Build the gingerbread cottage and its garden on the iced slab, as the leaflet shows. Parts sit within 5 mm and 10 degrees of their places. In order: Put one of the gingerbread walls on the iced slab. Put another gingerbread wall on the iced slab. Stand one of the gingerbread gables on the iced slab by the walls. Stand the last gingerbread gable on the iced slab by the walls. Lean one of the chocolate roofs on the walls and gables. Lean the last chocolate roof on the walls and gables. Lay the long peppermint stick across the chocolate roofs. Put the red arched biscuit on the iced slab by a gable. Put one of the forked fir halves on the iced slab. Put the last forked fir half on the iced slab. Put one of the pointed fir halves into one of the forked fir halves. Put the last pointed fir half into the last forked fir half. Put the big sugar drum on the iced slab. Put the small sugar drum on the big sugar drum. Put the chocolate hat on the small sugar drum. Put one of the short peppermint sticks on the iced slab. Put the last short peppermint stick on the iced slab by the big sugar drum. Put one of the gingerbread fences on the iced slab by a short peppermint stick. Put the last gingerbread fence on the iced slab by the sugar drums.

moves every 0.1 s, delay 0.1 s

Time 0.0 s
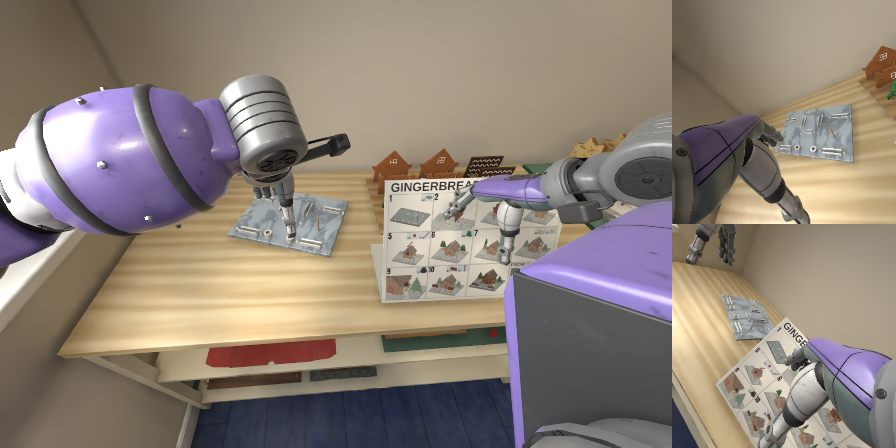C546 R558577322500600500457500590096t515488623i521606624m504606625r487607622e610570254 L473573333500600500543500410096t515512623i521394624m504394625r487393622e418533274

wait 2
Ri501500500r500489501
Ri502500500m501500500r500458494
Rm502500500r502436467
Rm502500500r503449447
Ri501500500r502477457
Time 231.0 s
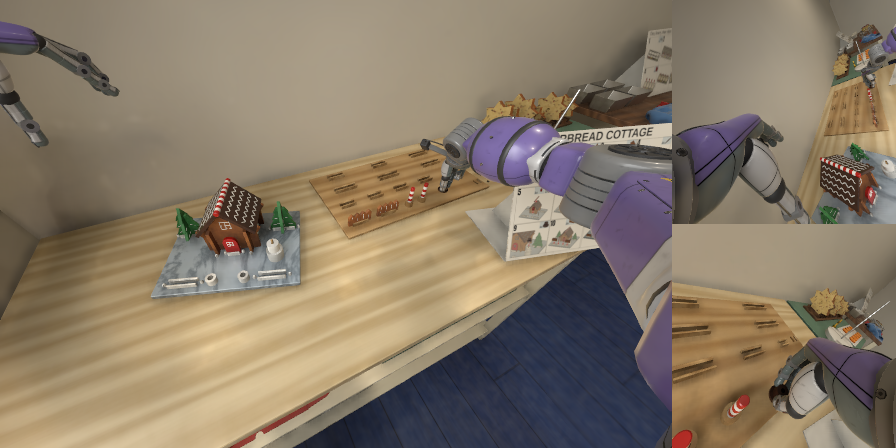C546 R580609403500600500554499584011t515533624i524559625m507560625r490540561e585544311 L404533341511597524461526412096t515512623i521394624m504394625r487393622e394535249

R472470487499484501500r500501497
R470481486499482501500
R470488486499481500500
R470493485500481500500r500501498e509493494
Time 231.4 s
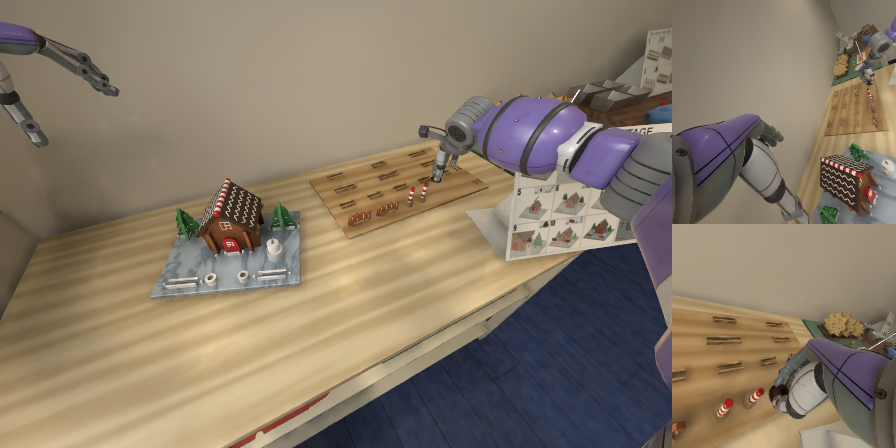C546 R569598397500600500533500594011t515533624i524559625m507559625r490541558e593539307 L404533341511597524461526412096t515512623i521394624m504394625r487393622e394535249

R469495485500481500500
R469497485500481501500
R469500485499481501500
R470501485499482500500
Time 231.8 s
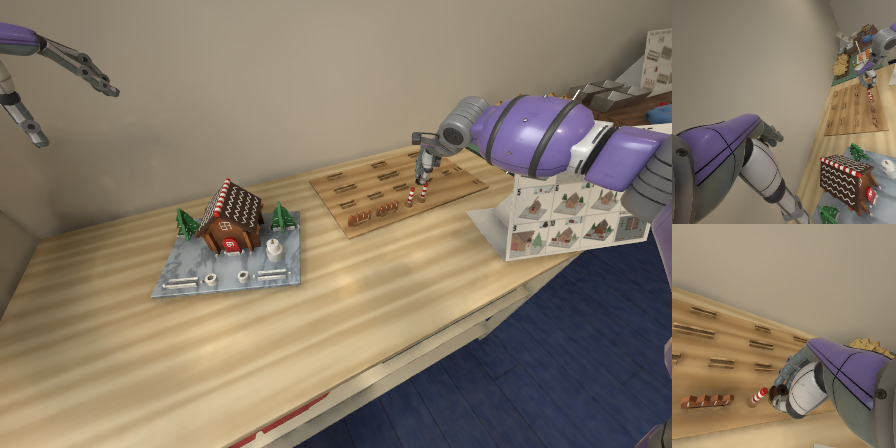C546 R556596391500600500506499600011t515533624i524559625m507559625r490542556e596537304 L404533341511597524461526412096t515512623i521394624m504394625r487393622e394535249

R469500486500482500500
R469501485500481501500
R469501485500481501500
R469502485499481500500
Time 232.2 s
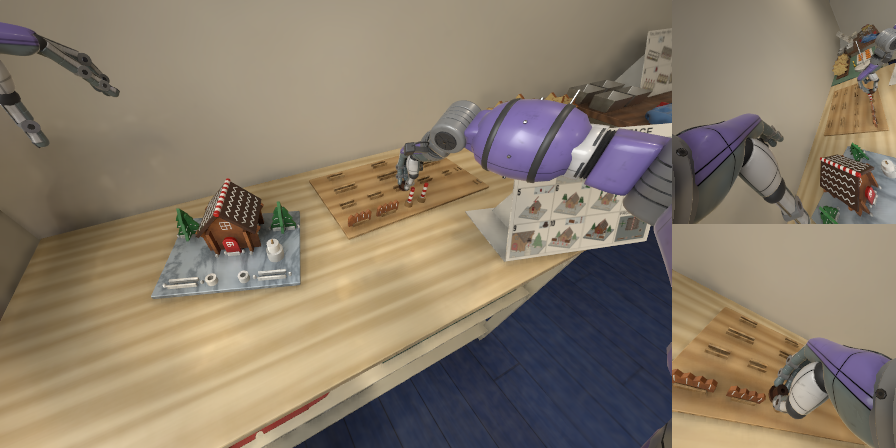C546 R543596385500600500479500598011t515533624i524559625m507559625r490542556e596538304 L404533341511597524461526412096t515512623i521394624m504394625r487393622e394535249

R469501485499482500500
R469501485500482500500e496499504
R470501486500482501500e495499505
R469501485500481501500e493501506
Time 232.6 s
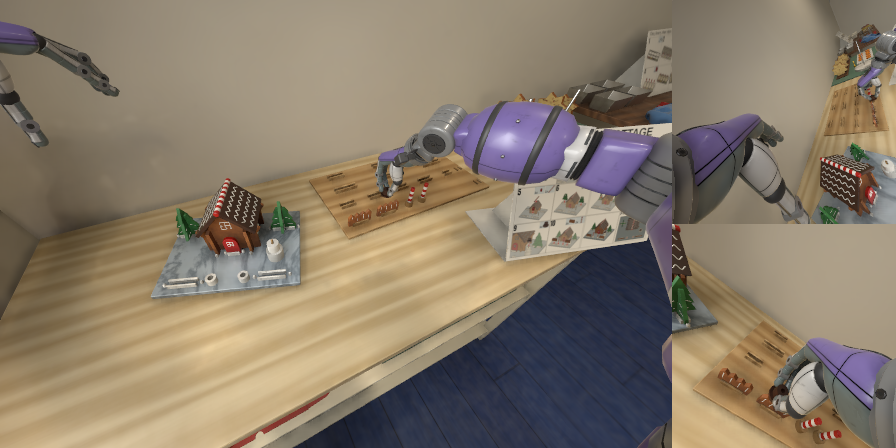C546 R531597379500600500456500590011t515533624i524559625m507559625r490542556e595538305 L404533341511597524461526412096t515512623i521394624m504394625r487393622e394535249

R469501485500481500500
R470501485500482500500
R469501485499482500500
R469501486499481500500
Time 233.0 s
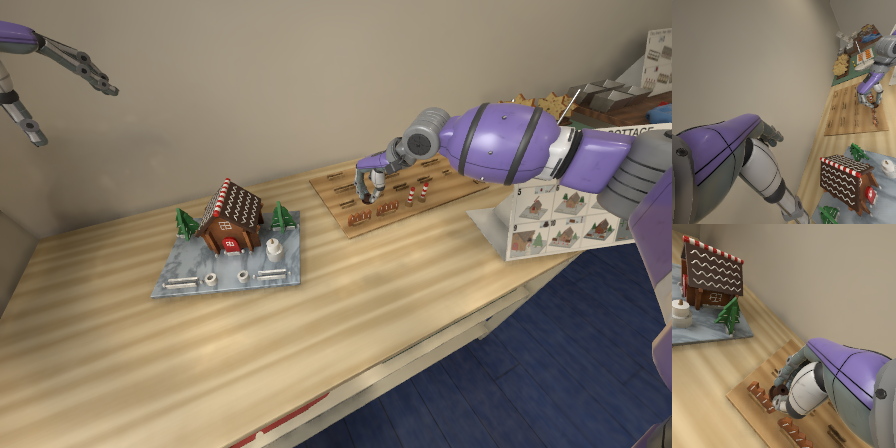C546 R517597372500600500431500573011t515533624i524559625m507559625r490542556e592539307 L404533340511597524461526412096t515512623i521394624m504394625r487393622e394535249

R469501485500481501500
R471501486500482501500
R470501485500482500500
R469501485500482500500e481502511
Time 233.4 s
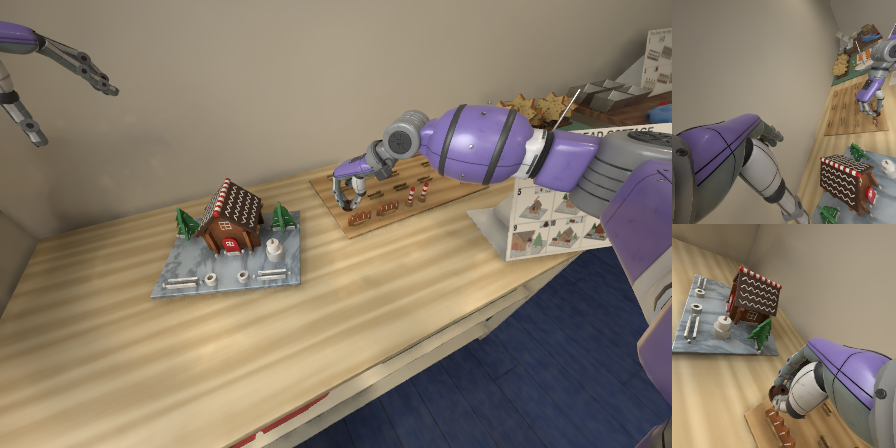C546 R504597366500600500414500551011t515533624i524559625m507559625r490542556e586541311 L404533340511597524461526412096t515512623i521394624m504394625r487393622e394535249

R469501485500481500500e480502511
R469501486500481500500t502511497r500501500e479503510
R470502485500482500500
R470501485500482501500
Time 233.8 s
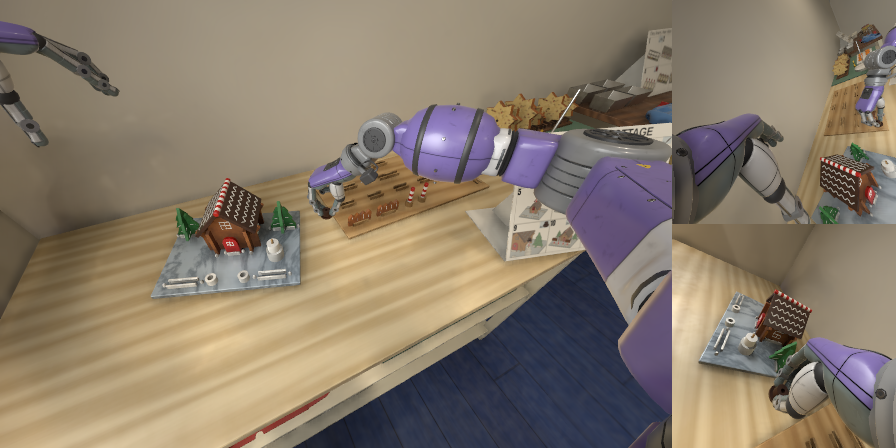C546 R491598359500600500403500526011t515533624i524559625m507559625r490543556e578542315 L404533341511597524461526412096t515512623i521394624m504394625r487393622e394535249

R470501485499482500500
R469501486500482500500
R469501486500482500500
R470501485500482500500
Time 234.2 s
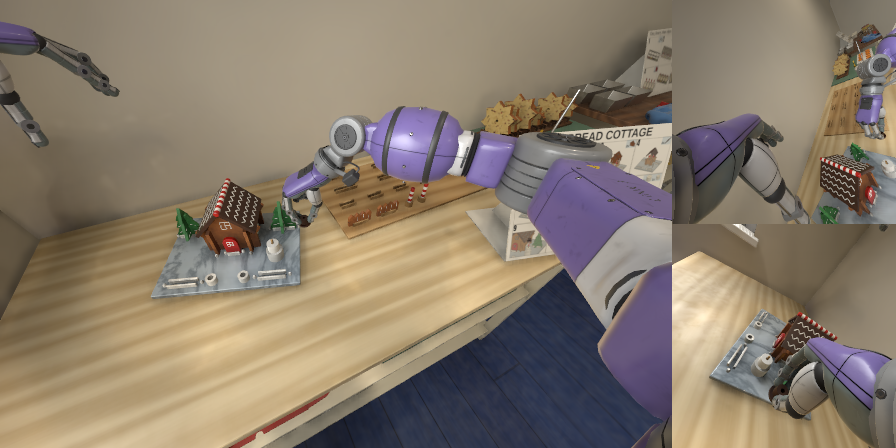C546 R478599353500600500400500499011t516533624i524559625m507559625r490543556e567545319 L404533341511597524461526412096t515512623i521394624m504394625r487393622e394535249

R470501485500481500500
R470502485500482500500e468502505
R472503487500484500500e469500504
R479504490500488500500
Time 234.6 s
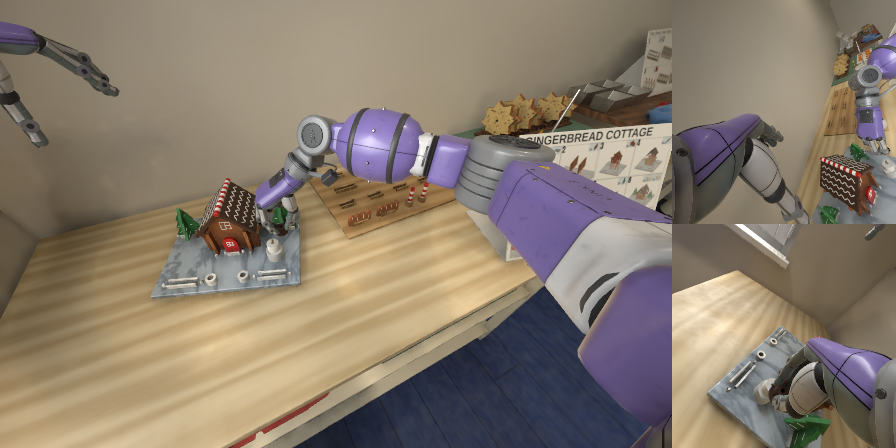C546 R467599347500600500403500476011t516533624i524559625m507559625r490543556e554547321 L404533341511597524461526412096t515512623i521394624m504394625r487393622e394535249

R487506494500492500500
R494505497500496500500
hold
hold
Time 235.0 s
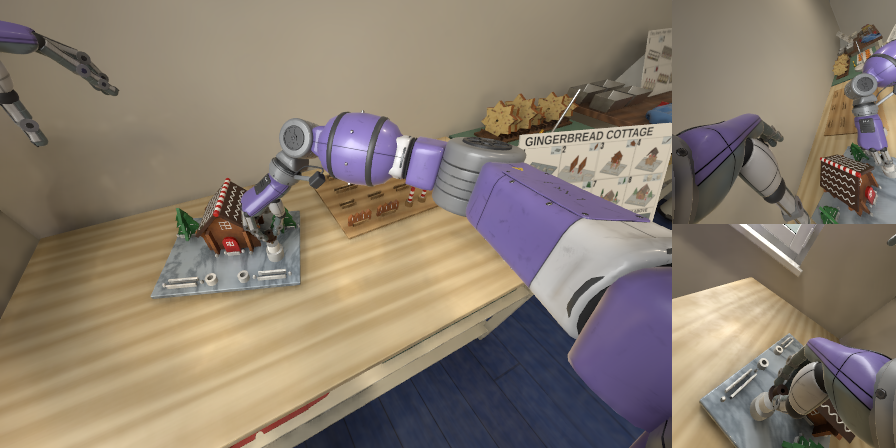C546 R460601344500600500407500463011t516533624i524559625m507559625r490543556e546548322 L404533340511597524461526412096t515512623i521394624m504394625r487393622e394535249

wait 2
R501503501
R501507501
R501509501
R500509500
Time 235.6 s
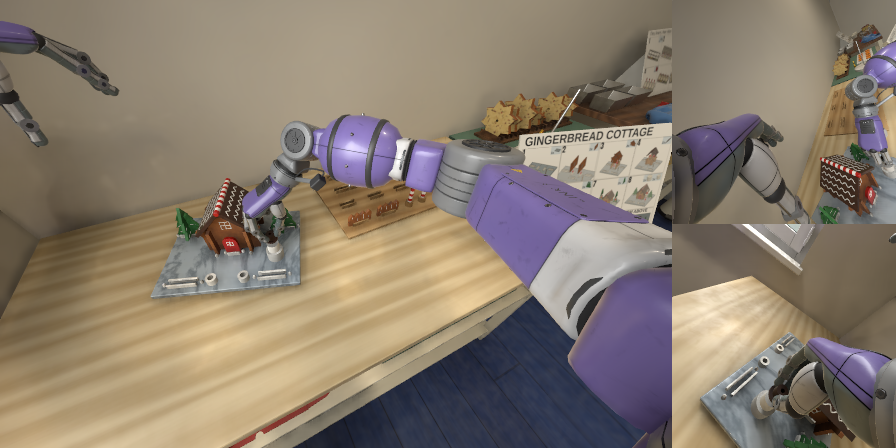C546 R460603344500600500407500463011t516533624i524559625m507559625r490543556e546548321 L404533340511597524461526412096t515512623i521394624m504394625r487393622e394535249

hold
R500502500
hold
hold
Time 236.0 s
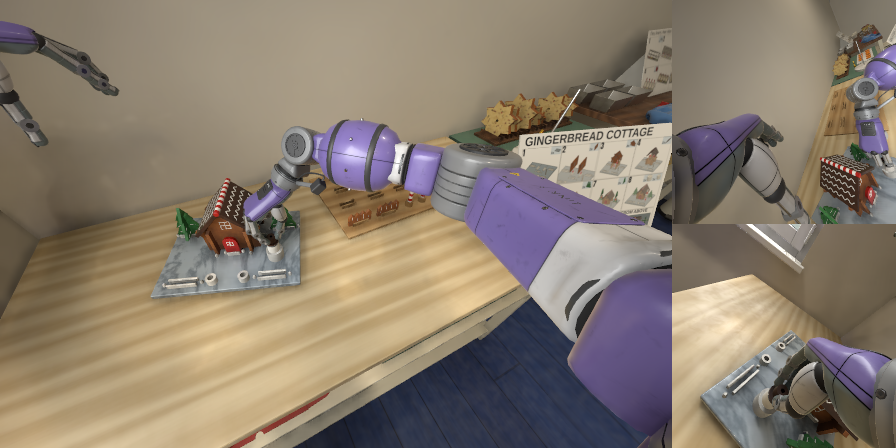C546 R460605345500600500407500463011t516533624i524559625m507559625r490543556e546549321 L404533340511597524461526412096t515512623i521394624m504394625r487393622e394535249

hold
R500502500
R500504500t501508498i499496499m499496498
Rt500503499i500499499m500499499
Rt500499500i500501500m500501500
